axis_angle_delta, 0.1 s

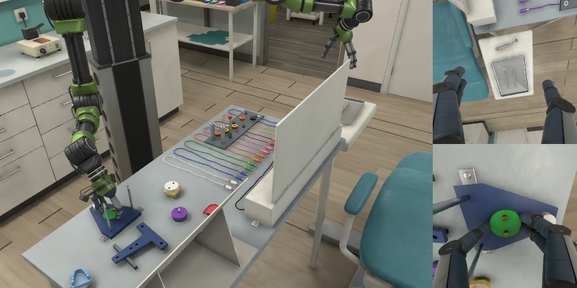R 504 -325 29, 0 1 -100, -93 -37 0, 49, tips 0 -33 145, 12 32 147, -12 32 147. L 472 757 295, -1 0 -100, -99 -10 1, 126, tips 0 75 145, 12 -74 147, -12 -74 147. Base. Camera 1492 -518 909, -71 44 -55, 55 83 -3

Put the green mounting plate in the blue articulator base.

right position: 0.0 0.0 0.5; gripper: 5.3; thumb: 0.0 -0.2 0.0; index: 0.0 0.4 0.0; middle: 0.0 0.4 0.0
left position: 0.0 0.0 0.0
base: 0.0 0.0 0.0
